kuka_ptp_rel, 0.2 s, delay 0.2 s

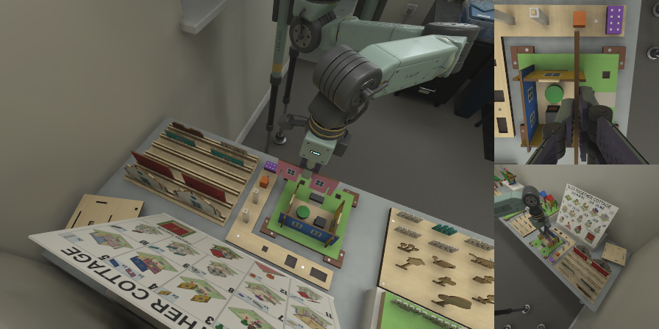R joints -69 105 76 99 72 101 57, 690 143 157, 0 -1 -100, -100 1 0, 3. Torso joints 608. Base. Camera 1011 146 621, -50 -24 -83, -43 90 -1

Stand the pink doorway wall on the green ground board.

PTP_REL {A1 -0.69, A2 -0.43, A3 0.75, A4 -0.02, A5 0.57, A6 -0.64, A7 1.02}
GRIP(0.0)
